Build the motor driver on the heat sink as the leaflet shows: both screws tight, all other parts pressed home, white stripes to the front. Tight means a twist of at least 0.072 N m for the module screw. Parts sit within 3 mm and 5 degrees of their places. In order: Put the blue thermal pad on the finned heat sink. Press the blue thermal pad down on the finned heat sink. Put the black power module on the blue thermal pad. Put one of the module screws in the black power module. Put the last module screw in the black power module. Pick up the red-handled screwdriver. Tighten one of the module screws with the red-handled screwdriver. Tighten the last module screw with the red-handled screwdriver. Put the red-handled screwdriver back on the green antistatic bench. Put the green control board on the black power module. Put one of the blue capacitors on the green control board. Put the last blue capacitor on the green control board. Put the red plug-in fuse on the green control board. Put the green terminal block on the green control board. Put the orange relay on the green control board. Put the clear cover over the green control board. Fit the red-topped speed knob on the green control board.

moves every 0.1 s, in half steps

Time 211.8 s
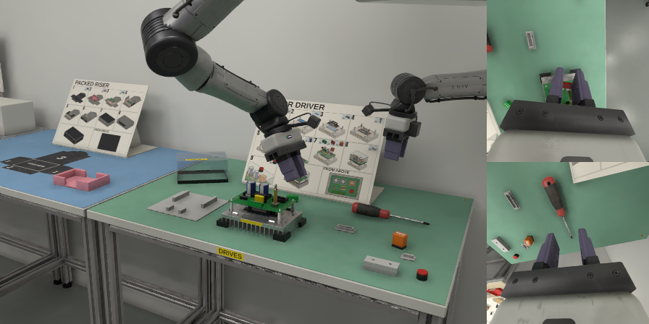C516 R600582554492600505557500582035e684522544 L532586520542584466433504426018e464508486

L471464514479440473500
L470468516482440471500
L471478518485442468500
L469488520489442467500
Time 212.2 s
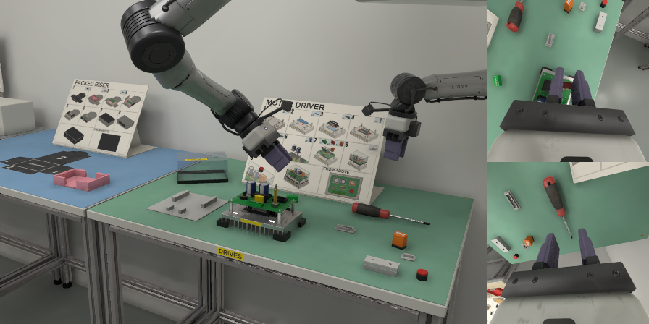C516 R600582554492600505557500582035e684522544 L525580524572567482473503404018e458505474

L470498522494440467500
L468504522498440466500
L468510522502440465500
L466512523506440466500
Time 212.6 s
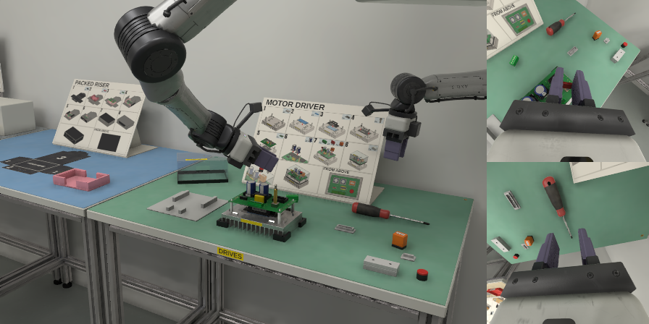C516 R600582553492600505557500582035e684522544 L518581529587546518519503402018e459508461

L463516524510442468500
L463518524514442469500e555550437
L463520524518440470500e581568433
L462524522519440472500e604578436
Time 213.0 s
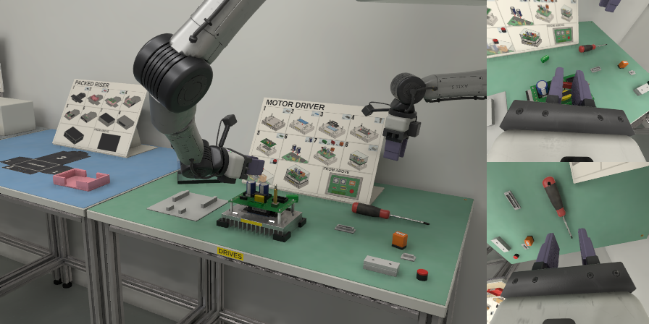C516 R600583554492600505557500582035e684522544 L509585535578522559560503420018e471519447

L460526521521440473500e621580454
L461528519522444475500e628574479
L471540512516458482500e614560510
L483550507510472488500e588546533
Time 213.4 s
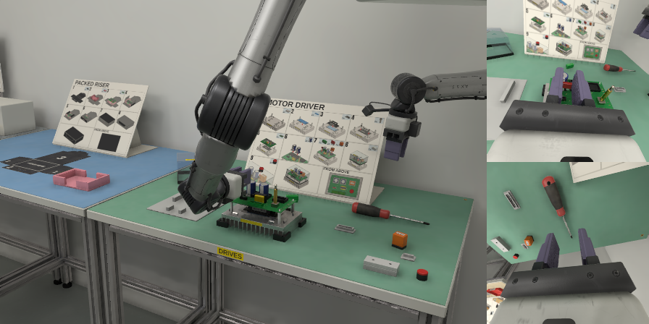C516 R600582553492600505557500582035e684522544 L501592537553502585585501447018e496534443

L494540506504486493500e554528535
L503524505e526514525
L504510501500500500500
L502504501
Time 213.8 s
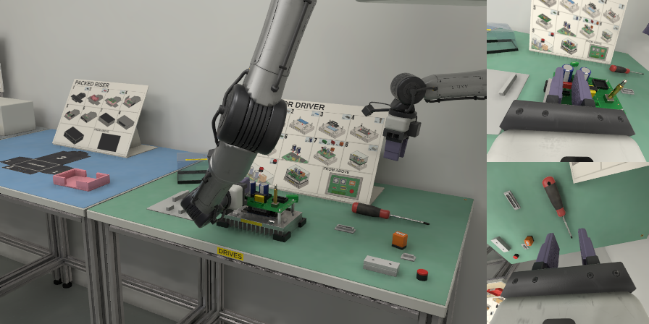C516 R600582553492600505557500582035e684522544 L501597538550500587587500450018e503538448

L502502501
hold
hold
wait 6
L502504501
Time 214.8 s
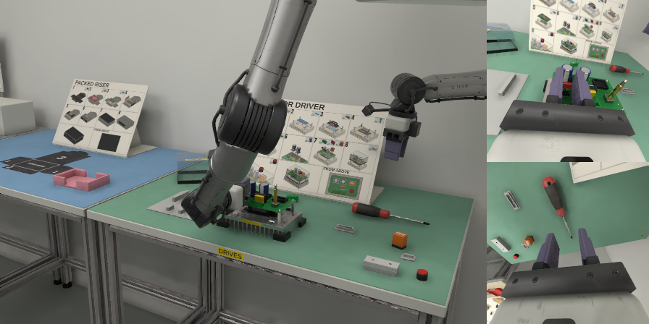C516 R600582553492600505557500582035e684522544 L501597538550499587587500450018e503538448

L502508501
hold
hold
hold
L499502497
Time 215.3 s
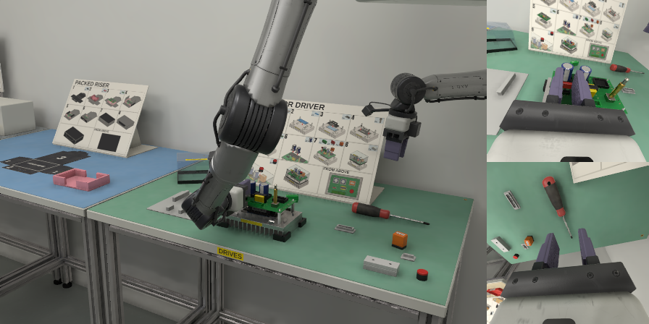C516 R600582553492600505557500582035e684522544 L501598538550499587587500450018e504538449

L499504497501498503500
L499504497
L500504500500500500500
L500504500
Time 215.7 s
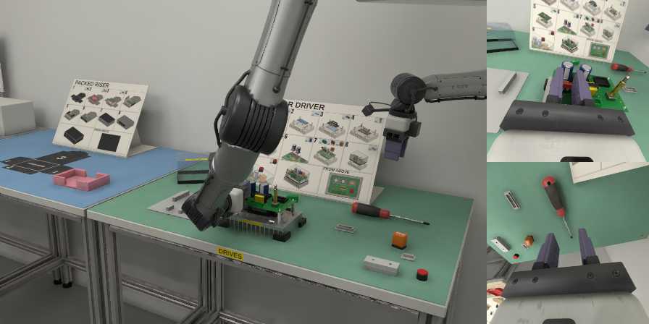C516 R600582553492600505557500582035e684522544 L501598538549499587587501451018e504538450

L500506500
hold
hold
hold
L502500501
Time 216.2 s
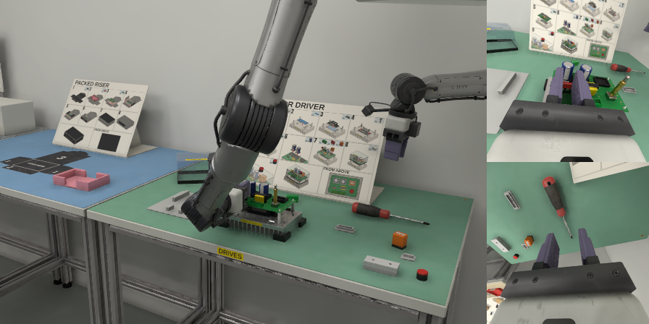C516 R600583553492600505557500582035e684522544 L501599538550498587587500450018e504538450

L502496501
L502492501
L500490500
hold
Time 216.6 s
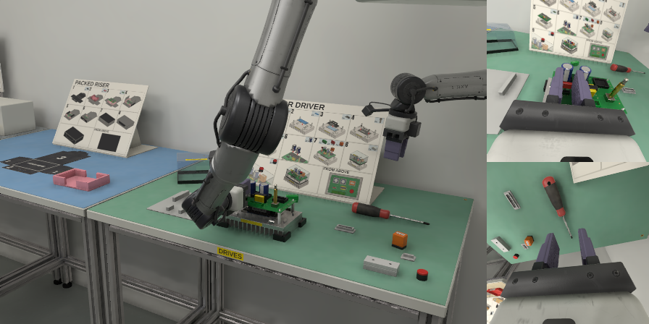C516 R600582553492600505557500582035e684522544 L501597538549500587587501451018e504538448

L500498500
hold
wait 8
L500502500499500497500
L500506500
